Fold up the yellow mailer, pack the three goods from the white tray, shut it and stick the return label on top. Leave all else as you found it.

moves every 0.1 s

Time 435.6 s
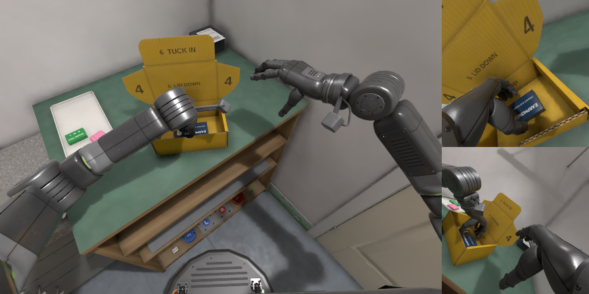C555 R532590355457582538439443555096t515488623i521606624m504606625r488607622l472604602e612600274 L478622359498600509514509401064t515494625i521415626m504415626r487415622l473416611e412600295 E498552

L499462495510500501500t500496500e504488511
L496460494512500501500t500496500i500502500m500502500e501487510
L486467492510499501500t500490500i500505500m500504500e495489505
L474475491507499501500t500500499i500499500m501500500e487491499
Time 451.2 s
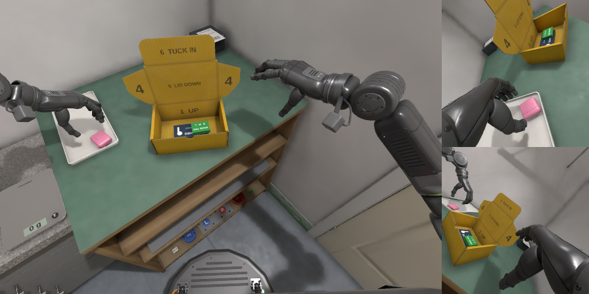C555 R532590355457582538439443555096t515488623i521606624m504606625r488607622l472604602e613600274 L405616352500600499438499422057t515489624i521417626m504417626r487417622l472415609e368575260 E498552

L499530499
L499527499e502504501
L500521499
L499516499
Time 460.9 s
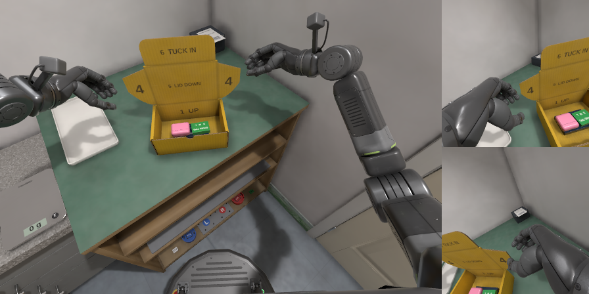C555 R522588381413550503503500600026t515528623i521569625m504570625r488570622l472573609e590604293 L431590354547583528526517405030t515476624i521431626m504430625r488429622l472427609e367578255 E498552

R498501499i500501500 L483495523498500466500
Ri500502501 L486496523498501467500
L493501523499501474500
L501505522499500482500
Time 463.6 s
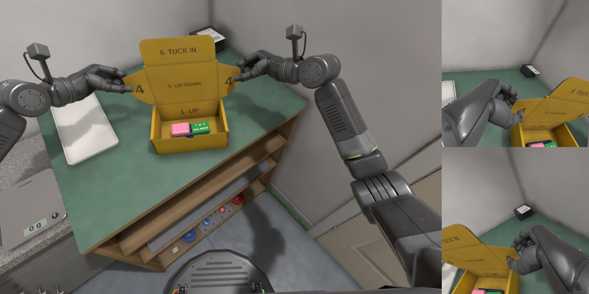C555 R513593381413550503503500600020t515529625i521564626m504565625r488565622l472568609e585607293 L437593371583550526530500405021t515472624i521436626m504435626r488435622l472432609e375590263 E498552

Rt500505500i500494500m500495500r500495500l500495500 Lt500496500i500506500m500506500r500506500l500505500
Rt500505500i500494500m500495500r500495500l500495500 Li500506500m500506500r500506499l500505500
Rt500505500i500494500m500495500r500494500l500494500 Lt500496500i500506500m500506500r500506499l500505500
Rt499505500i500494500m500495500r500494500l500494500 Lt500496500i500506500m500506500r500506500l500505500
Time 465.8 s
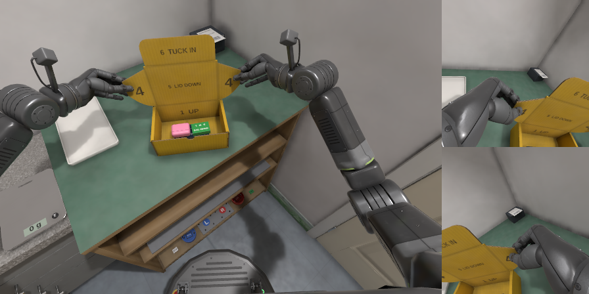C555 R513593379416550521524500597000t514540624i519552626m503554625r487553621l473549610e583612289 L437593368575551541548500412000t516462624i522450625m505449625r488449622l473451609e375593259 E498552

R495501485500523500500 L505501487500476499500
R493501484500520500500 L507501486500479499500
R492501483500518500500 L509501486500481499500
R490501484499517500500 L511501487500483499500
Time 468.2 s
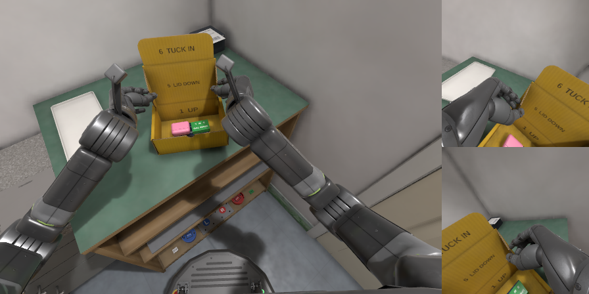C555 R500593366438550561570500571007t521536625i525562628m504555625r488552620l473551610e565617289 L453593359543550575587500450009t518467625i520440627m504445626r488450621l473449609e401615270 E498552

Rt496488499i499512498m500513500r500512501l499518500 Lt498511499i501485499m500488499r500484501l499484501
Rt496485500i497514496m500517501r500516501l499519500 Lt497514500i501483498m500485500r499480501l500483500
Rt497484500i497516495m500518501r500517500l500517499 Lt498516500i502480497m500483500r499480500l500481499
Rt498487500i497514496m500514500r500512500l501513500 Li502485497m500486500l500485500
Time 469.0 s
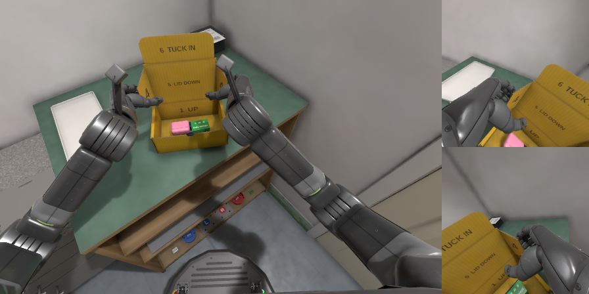C555 R500593365438550560569500572056t515513624i520585624m504584625r488581622l473583609e566617289 L454593359544550575586500449055t515487625i521417625m504416625r488419622l472418609e402615270 E498552

Ri501495501m500498500 Lm500503501
R501498497i501496501m500497500 L497499496i500504501m500503501
R508494491i501496500 L491494489i500504500m500502500
R517490487500498500500 L484491483500502499500e488494496
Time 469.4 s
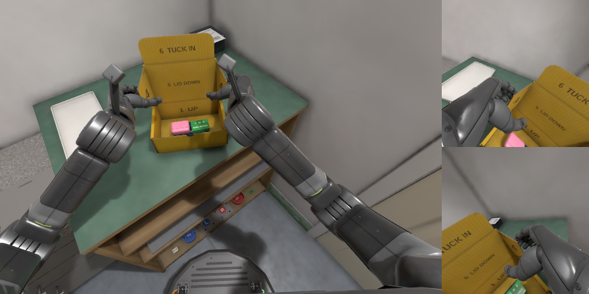C555 R501592364438550560569500572052t515513624i521581626m504581625r488581622l473583609e567617289 L453592357544550575586500449052t515487625i521420626m504419625r488419622l472417609e400615269 E498552

R523490488500493501500 L478490482500507499500m500501500e475489486
R526492492500486501500 L474493485500514499500e462481473
R529495497501478501500i499501500 L469497489501521499500i500499500e450468459
R530498501501473501500 L467500492501526499500i500498500
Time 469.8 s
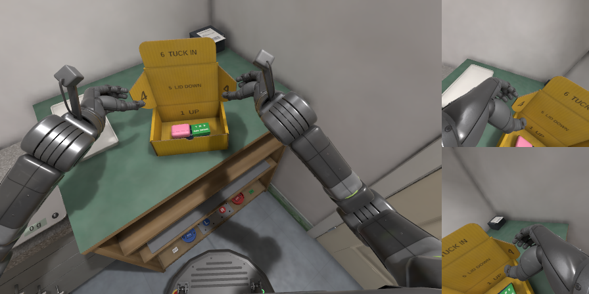C555 R512589361427549548555500583051t515513624i521579625m504580625r488581622l473583609e583615285 L444589351557549566576499435051t515487625i521422625m504420625r488419622l472417609e384606256 E498552

R529500504500472502500 L468501495501528498500
R523501510500474503500i500501500 L473502502501527497500
R513505520501476503500 L479506514501524498500
R504509529501479502500 L484510525501521498500
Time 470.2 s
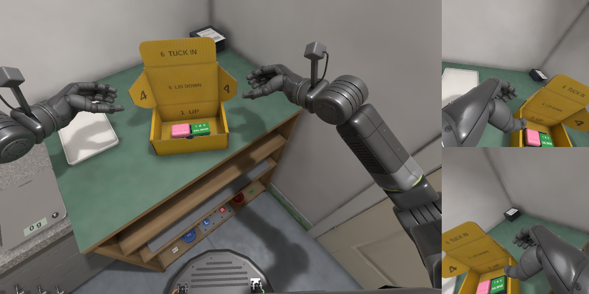C555 R520589364413547518521501598052t515513624i521580625m504580625r488581622l473583609e603604281 L435589351578547541547499412052t515487625i521420625m504420625r488419622l472417609e367583243 E498552

R499512534500481502500 L488513532501519498500
R497513535500482501500 L490515535501519499500
R495514535501482501500 L493515535501519499500
R494512529501484502500 L495512529501517499500
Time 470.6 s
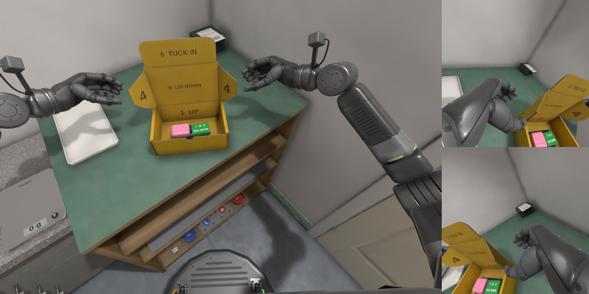C555 R520593375411545498498501600052t515513624i521580625m504580625r488581622l473583609e600598290 L431593362586545522525499403052t515487625i521420625m504420625r488419622l472417609e371586256 E498552

R496507515 L497506515501510499500
R498501503501497500500 L499502503
hold
hold
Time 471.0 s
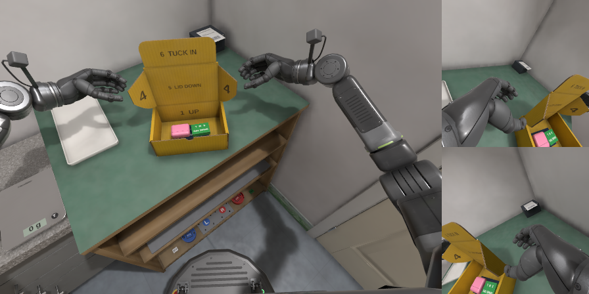C555 R519595380411544488486499599052t515513624i521580625m504580625r488581622l473583609e596598294 L431595367589544512513500401052t515487625i521420625m504420625r488419622l472417609e375590261 E498552

hold
hold
L498501500
R498500499 L498501500
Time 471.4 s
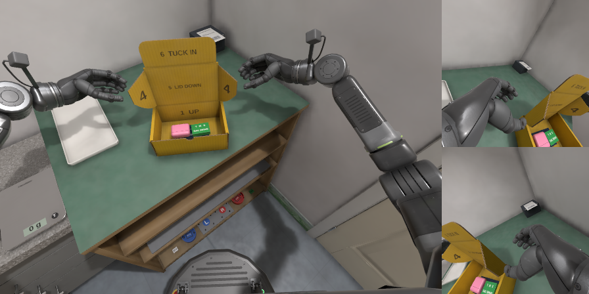C555 R519595380411544488486500599052t515513624i521580625m504580625r488581622l473583609e596598294 L431595367589544512513500401052t515487625i521420625m504420625r488419622l472417609e375590261 E498552

hold
R498501499
L499501499
hold
hold
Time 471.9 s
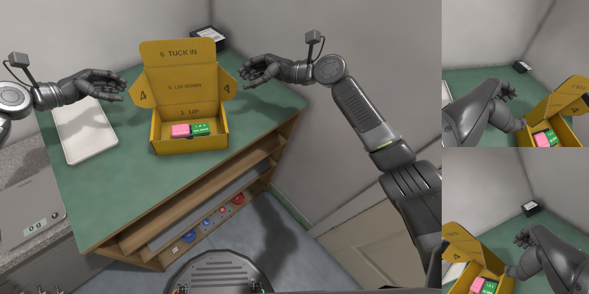C555 R519596380411544488486500599052t515513624i521580625m504580625r488581622l473583609e596598294 L431595368589544512513500401052t515487625i521420625m504420625r488419622l472417609e375591262 E498552

R496500496 L502501499
R493500494500501500500 L506501498500501500500
R492500493 L509500498
R492499493 L507500498500501500500
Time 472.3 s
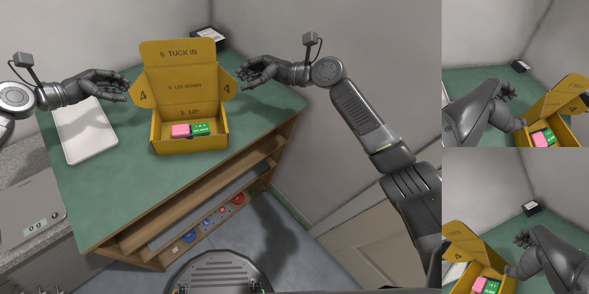C555 R517595379411544489487499599052t515513624i521580625m504580625r488581622l473583609e596598293 L433595367589544511513499401052t515487625i521420625m504420625r488419622l472417609e375591262 E498552

R492500495 L507501499
R491500496 L507502499
R488501494 L510501497
R486500490 L512501494
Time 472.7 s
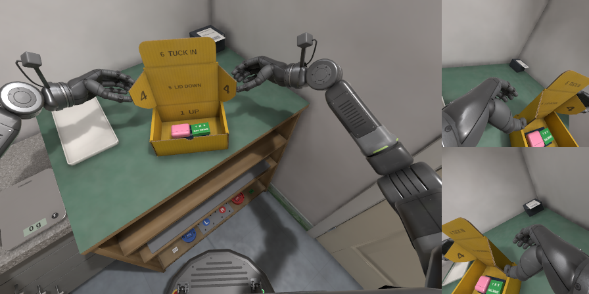C555 R513596377411544489487500599052t515513624i521580625m504580625r488581622l473583609e596599293 L438595367589544511512499401052t515487625i521420625m504420625r488419622l472417609e376591263 E498552

R485500489 L512501493
R486500489 L512501493
R486500491 L513501495
R485500492 L513501496
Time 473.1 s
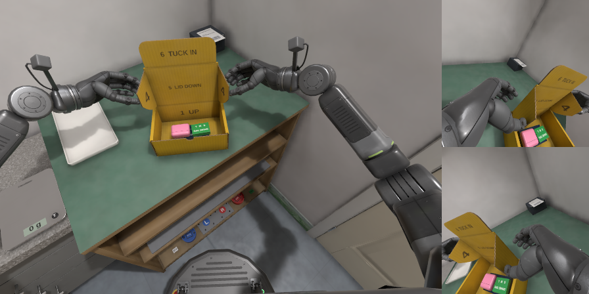C555 R509596373411544489487500599052t515513624i521580625m504580625r488581622l473583609e595600293 L443595365589544511512499401051t514486625i521420625m504420625r488419622l472417609e376591262 E498552

R482501496t501500500 L515502501t501501499
R479503500e494500503 L517504505
R479503502 L516504507
R482502503500501500500t501501500 L513502507
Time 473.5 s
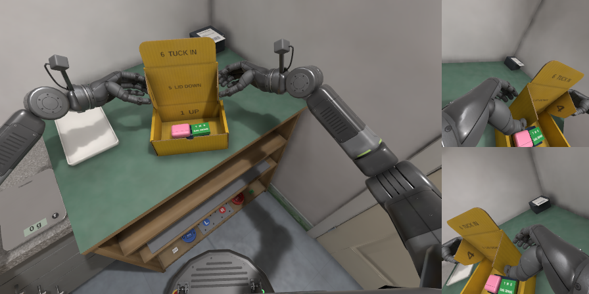C555 R501597373411544488487500599052t515513624i521580625m504580625r488581622l473583609e591601295 L451597367589544511512500401053t515488624i521420625m504420625r488419622l472417609e378593266 E498552

R484501503 L511502507t501499500
R485500504 L510501508
R486500506 L508501509t501498501
R488500507 L507501509
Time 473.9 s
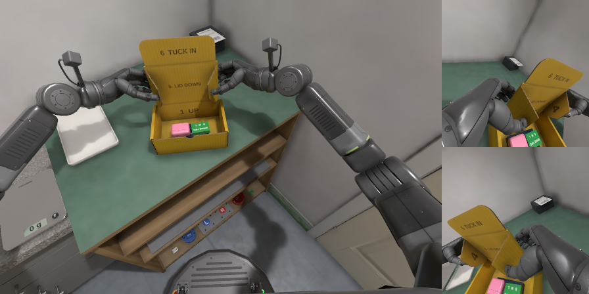C555 R496597376411544489488500599052t515513624i521580625m504580625r488581622l473583609e587601298 L455597370589544510512499401052t516487624i521420625m504420625r488419622l472417609e381594270 E498552

R492501504t500501500 L503501506
L500501503t500498500
R498500499 L499501500
Rt500501500
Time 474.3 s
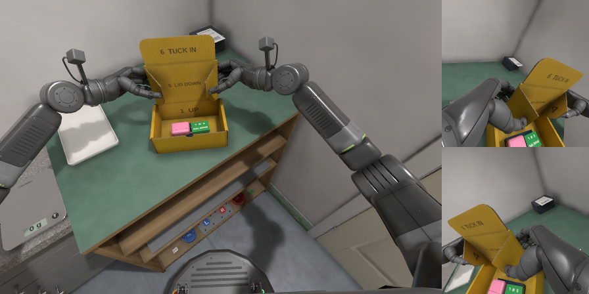C555 R495597377411544489488500599052t515513624i521580625m504580625r488581622l473583609e585601299 L456597372589544510512499401051t516486624i521420625m504420625r488419622l472417609e383595272 E498552

hold
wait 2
R499500499 Lt499500500
hold
hold
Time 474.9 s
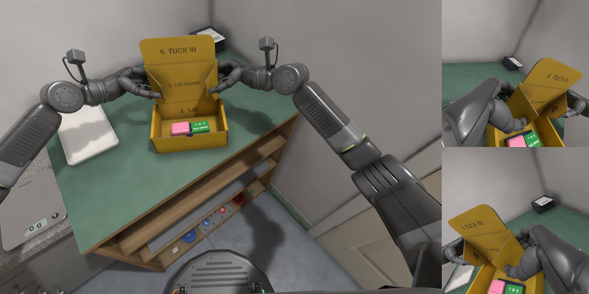C555 R495597377411544489488500599052t515513624i521580625m504580625r488581622l473583609e585601299 L456597372589544511512499401051t515486624i521420625m504420625r488419622l472417609e383595272 E498552

hold
R498500498i500496500m500495500r500496500l500495500 L499501500i500504500m500505500r500505500l500505500
R497500498i500495500r500495500l500494500 L500501500i500505500l500506500
R496500498t501500500i500495500m500495500r500495500l500494500 L501501499i500505500m500505500r500505500l500506500
Ri500495500m500495500r500495500l500494500 L501501499i500505500m500505500r500505500l500506500
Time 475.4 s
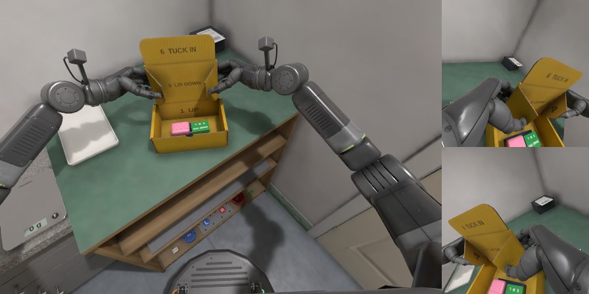C555 R494597376411544489488500599047t515514624i521576625m504575625r488576622l473577609e585601299 L456597372589544511512499401047t514486624i521425625m504425625r488424622l472423609e383595272 E498552

R496500498i500495500m500495500r500495500l500494500 L501501499i500505500m500505500r500505500l500506500
R496500498i500495500m500495500r500495500l500494500 L501501500t501500500i500505500m500505500r500505500l500505500
R496500498i500495500m500495500r500495500l500495500 L501501500i500505500m500505500r500505500l500505500
R496500499i500495500m500495500r500495500l500495500 L501501499i500505500m500505500r500505500l500505500
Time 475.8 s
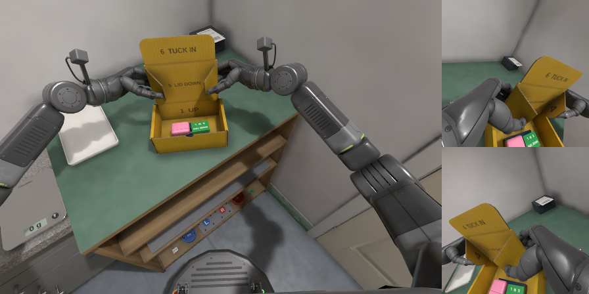C555 R493597376411544489488500599040t515513624i521569625m504569625r488569622l472569609e584601299 L457597372589544511512499401040t514486624i521432625m504432625r488431622l472431609e383595272 E498552

R496500498i500495500m500499500r500495500l500495500 L501500499i500505500m500505500r500505500l500505500
R496500498i500495500m500501500r500495500l500495500 L501500499i500505500m500503500r500505500l500505500
R496500498i500497500r500495500l500495500 L501501499t501493500i500502500m500501500r500506500
R496500498t501510499i500497499m500497499r500496500l500498500 L501501499t502483498i500504498m500502498r500504500
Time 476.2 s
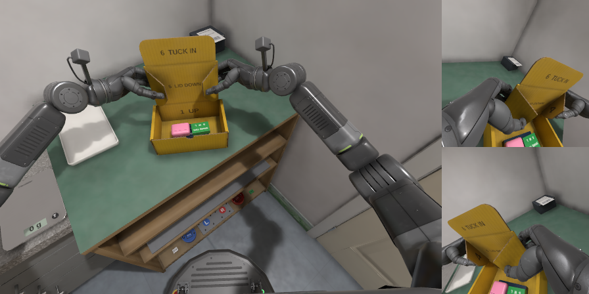C555 R492597376411544489488500599039t515513624i521564626m504569625r488564622l472563609e584601299 L458597372589544511512500401035t514485624i521436626m504435625r488437622l472436609e383595273 E498552

Rr500497500 Lt502475496i500508497m500504498r500503499
Rt501511499i500497499m500495499l500499500 Lt502478495i500510496m500505498r500505498
R498500499t500509500i500495499m500496500r500497499l500498500 Lt501484496i500513496m500507499r500506498l501502500
Rt500508500i500494499r500496499l500497500 Lt500491498i499514496m500506499r500502500l501505500
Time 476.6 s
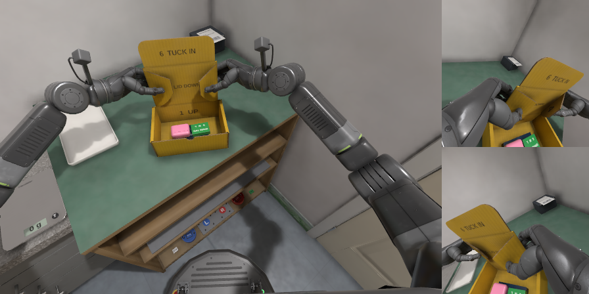C555 R492596376411544489488500599027t515521624i521562625m504563624r488562622l472562609e584601299 L459597372589544511512499401009t516466621i521442623m504440623r488441620l472437609e384595273 E498552

Rt500509499i500493499m500496500l500497500 Lt499500501i500508499m500503500l500506500
Rt500510498i500492498m500495499r500496499l500496500 Lt499504502i500502501m500501501l500506500
Rt501511498i500492498m500495499l500496500 Lt499501501i500503500m500502501l500505500
Rt501511498i499492498m500496499r500499500l500496500 Lt499499500m500503501l500504500
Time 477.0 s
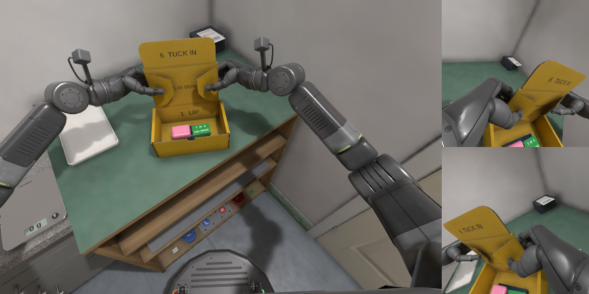C555 R492597376411544489488500599013t515529623i521556624m504558624r488558621l472557609e583601299 L459597372589544511512499401009t515469623i521446624m504445624r488441621l472445609e383595273 E498552

Rt500507499i499494499m500497500 Lt499496499i500505499m500503500l500504500
Rt500504499l501497500 Lt499495499m500503500
Rt500503499i500495499m500498500l501497500
Rt500504499i500495499m500497500l500497500 Lt500495499i500504499m500502500l500502500
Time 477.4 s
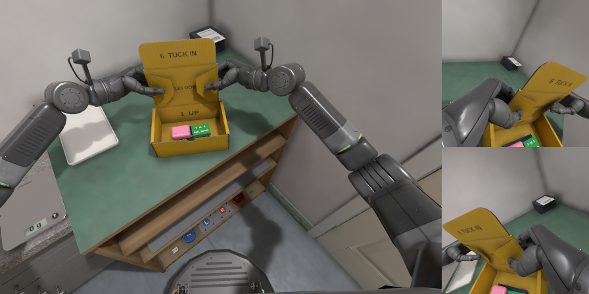C555 R492596376411544489488500599008t515530623i520553624m504555624r488558621l472554609e583601299 L459597372589544511512499401005t515468623i521448624m504447624r488441621l472448609e383595273 E498552

Rt500507499i500494499l500497500 Lt500493498i500505499m500502499
Rt500509498i500494498m500498500r500499500 Lt500491498i499506499m500503499r500501500
Rt501511497i500494497m500498499 Lt500488497i499506498l501501499
Rt500504499i500497499m501500500 L499500499
Rt500506499i500496499m500499500 Lt500487496i500508497m500505498r500501500
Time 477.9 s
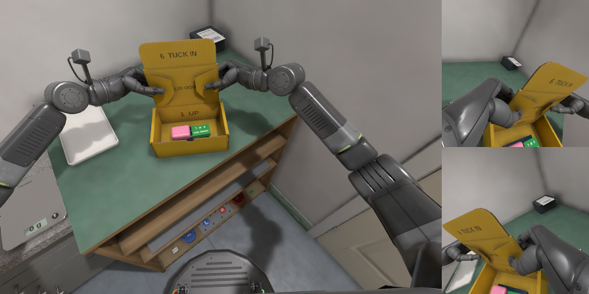C555 R492597376411544489488500599004t515533623i521551624m504553624r488557621l472552609e583601299 L459597372589544511512499401004t515468623i520449625m504448624r488442621l472449609e383595273 E498552

Rt500508498i500494498r500499500
Rt500509497 Lt500487496
Rt501512497i499491497m500495499l501498499 Lm501505498r500501500
Rr500499500 L499501499
Rt500506499i499496499m500498500l500499500
Rt500500499i500501500m500501500r500501500l500501500 Lt500485496i499508497r500501500
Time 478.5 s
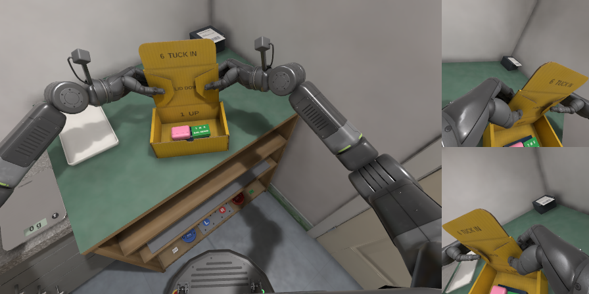C555 R492596376411544489488500599004t515532624i521550625m503551625r488556621l472551609e584601299 L459597372589544511512499401003t515468624i522450625m504449625r488444621l472449609e383595273 E498552

Rt500499500i501502500m500503500r500502500l500502500 Lt501483494i498509496m500505497
Ri501502499m500503499r500503500l499503500 Lt501481494i498510496m500506497r500502500
Rt500499500i500503500m500503500r500503500l500503500 L499501499t501483494
Rt500498500i500503500m500503500r500503500l500504500 Lt500487496i500508497m501505498
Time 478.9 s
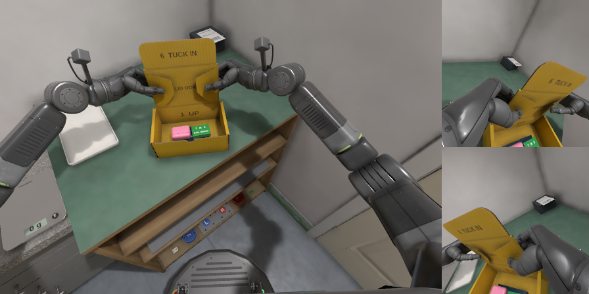C555 R492596376411544489488500599010t515529624i521554625m503555624r488559621l472555609e584601299 L459596372589544511512500401003t514467624i520450625m503449625r488446621l472449609e383595273 E498552

Rt500492500i500514501m500513501r500510500l500510500 Lt501486495i500509496m501506497r500501500
Rt501485500i500518501m500516501r500510500l500521500
Rt501478499i500522500m500520500r500513501l500521501 Lt500486496
Rt501479499i500515500m500515500r500512501l500515500 Lt500487496i500508497m501505497r500501500
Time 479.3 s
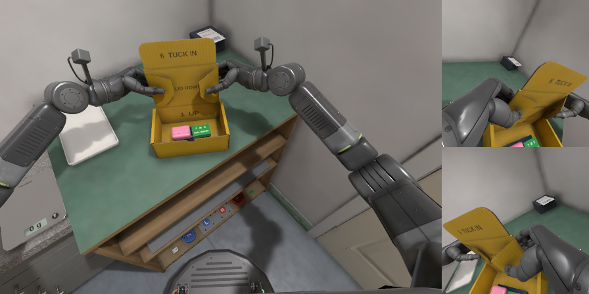C555 R492597376411544489488500599042t515514624i521572625m503571625r488570621l472574610e583601299 L459597372589544511512499401003t514467624i520450625m504449625r488446621l472449609e383595273 E498552

Rt501485498r500511500l501509499 Lt500486496m501506497
Rt501492499 Lm501505497l500499500
Rt502498500m501501500 Lt500486496r500501500
Rt502502501l500501500
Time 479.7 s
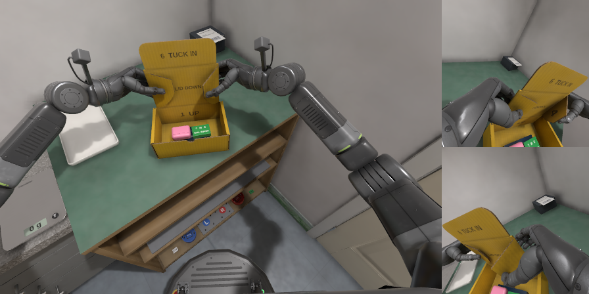C555 R492596376411544489488500599066t516499623i521580625m504580625r488581621l473582609e584601299 L459597372589544511512499401003t515468624i522450625m504449625r488447621l473448609e383595273 E498552

Rt501505501
Rt500506501
R499500499t499507500
R501500499t499507500
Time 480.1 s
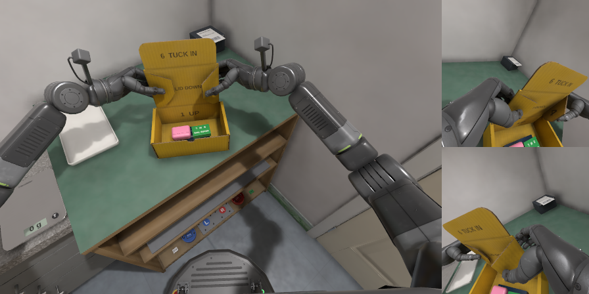C555 R492596376411544489488500599060t516505624i521580625m504580625r488581621l473583609e584601299 L459597372589544511512499401003t515467624i522450625m504449625r488448621l473448609e383595273 E498552

R502500499t499506500
R502501499t500505500
R502500498500499500500t500504501
R502500498t500504501
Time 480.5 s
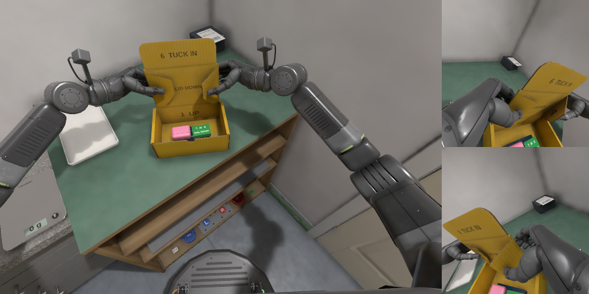C555 R494597376411544488487500599055t515509624i521580625m504580625r488581621l473583609e584601299 L459597372589544511512499401003t515468624i522450625m504449625r488448621l473448609e383595273 E498552

R502500499
R502500499
R505501496500503500500
R509501492500509500500
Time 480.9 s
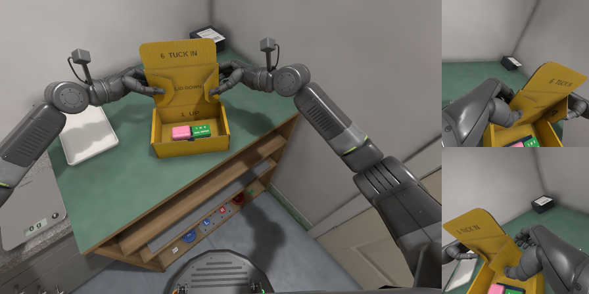C555 R496597375410544491490500599054t515511625i521580625m504580625r488581621l473583609e586601298 L459597372589544511512499401003t515468624i522450625m504449625r488448621l473448609e383595273 E498552

R514501488500514499500t500501500
R517500487500517500500t499500500
R519500489500520500500t500499500
R520500492500522500500t500498500
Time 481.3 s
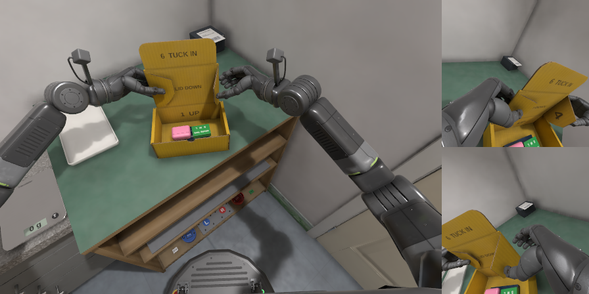C555 R502597372411544510511500599053t515511625i521580625m504580625r488581621l473583609e590607290 L459597372589544511512499401003t515468624i522450625m504449625r488448621l473448609e383595273 E498552

R520499493500523500500
R518498492500523500500
R516497490500523500500t500501500
R515497489500523500500t500502500e489518483 Lt500487496m500506497r500501500
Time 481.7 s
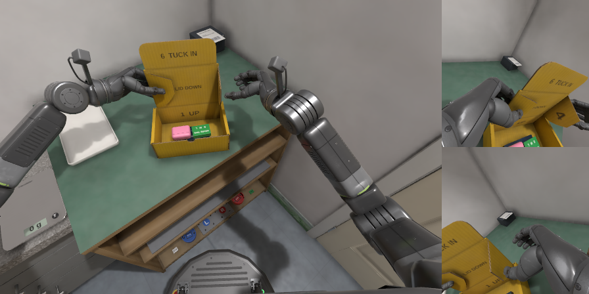C555 R512595370420544541546500589054t515510625i521580625m504580625r488581621l473583609e586616282 L459597372589544511512499401003t515468624i522450625m504449625r488448621l473448609e383595273 E498552

R511498491500518500500t500503500
hold
hold
R499501500
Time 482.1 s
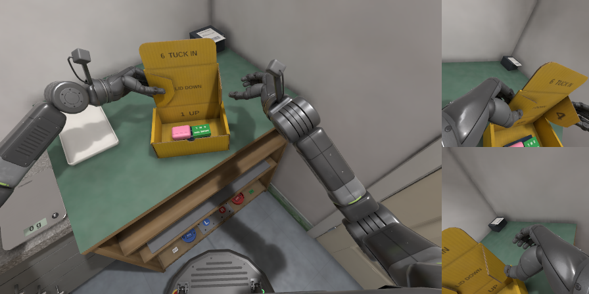C555 R515595369426543551556500583052t515513625i521580625m504580625r488581621l473583609e582619280 L459596372589544511512499401003t515468624i522450625m504449625r488448621l473448609e383595273 E498552

hold
R499501499501499498500t500503500i500497500m500498500r500497500l500496500
R499502497504490493500t500508500i500495500m500492500r500492500l500494500 Lm501507496r500501499
R500502495507480486500t500511500m500490500r500493500l500494500
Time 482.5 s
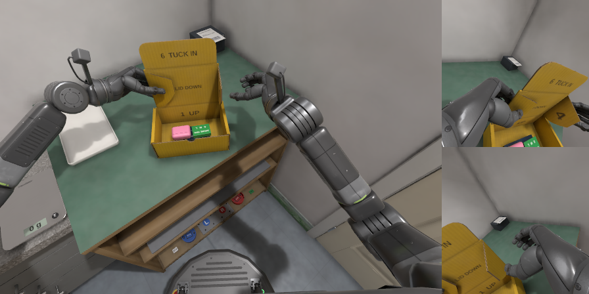C555 R515595368424547546549494587043t515517625i521576625m504575625r488576622l473578609e585618280 L459596372589544511512499401003t515468624i522450625m504449625r487448621l473448609e384595273 E498552

R502502493509474483500t500504500i500495500m500495500r500495500l500494500
R501502492510473482500t500504500i500495500m500497500r500496500l500495500
R501502492510473482500t500500499i500498500m499500500
R500502493510473482500t500509498i499497499m500497499
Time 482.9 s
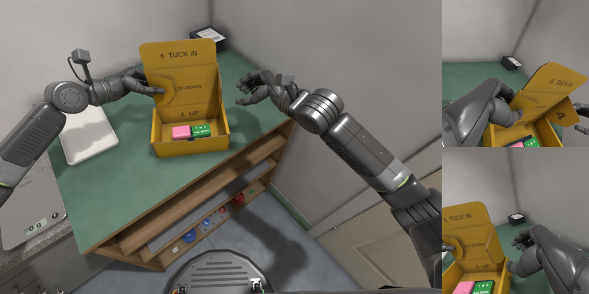C555 R515597364425561524509473596034t515522624i521572625m504571625r488571622l473573609e602605282 L459596372589544511512499401003t515468624i522450625m505450624r487448621l473448609e383595273 E498552

R500502493510472482500t500502500i500498500m500499500
R500502493510473482500t500507499i500496500m500499500
R501501493510473482500t501513497i500492499m500497500
R500502492510473482500t500497500i500501500m500500501
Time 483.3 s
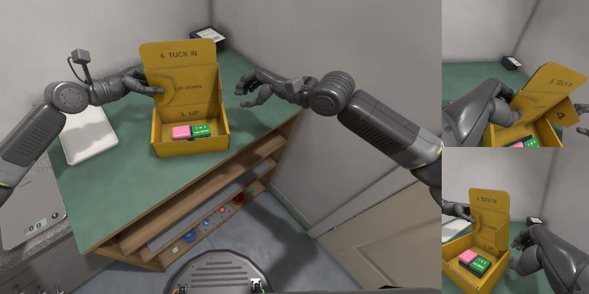C555 R516598361437577507466464587018t516533622i521565625m504568625r488571621l473572609e611588287 L459596372589544511512499401003t515468624i522450625m505450624r487449621l473448609e383595273 E498552

R499502492510473482500i500503500
R498502491510473482500i500504501m500502500
R497502490510473482500
R497502490510473482500
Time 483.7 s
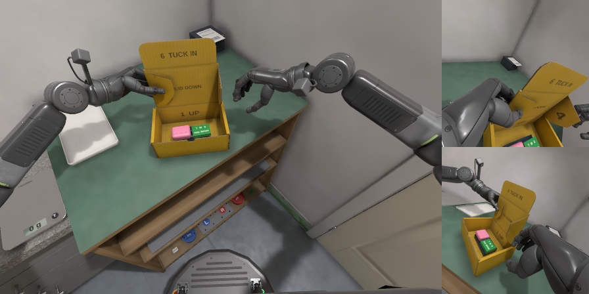C555 R517600358454589499433466566031t515524624i521570625m504570625r488571621l473572609e610580292 L459596372589544511512499401003t515468624i522450625m505450624r487449621l473448609e383595273 E498552

R497503490509473484500
R497505491509474487500
R496509494508478496500
R495512497507480505500
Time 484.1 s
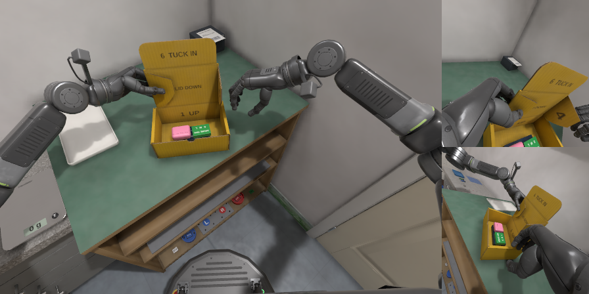C555 R517603355469595498409471530031t515524624i521570626m504570625r488571621l473572609e605579298 L459596372589544511512499401003t515468624i522450625m505450624r487449621l473448609e383595273 E498552

R494516499504482514500
R493518500503483520500
R493520501502484523500
R493520502502485523500
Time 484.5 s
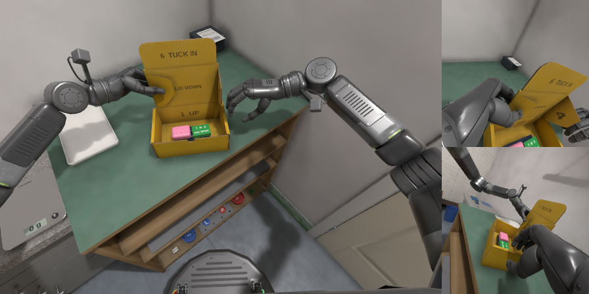C555 R513609355445583491417446508031t515524624i521570626m504570625r488571621l473572609e599591296 L459596372589544511512499401003t515468624i522450625m505450624r487449621l473448609e383595273 E498552

R493519502502487521500
R493518501502489517500
R495516500501493510500
R496513499
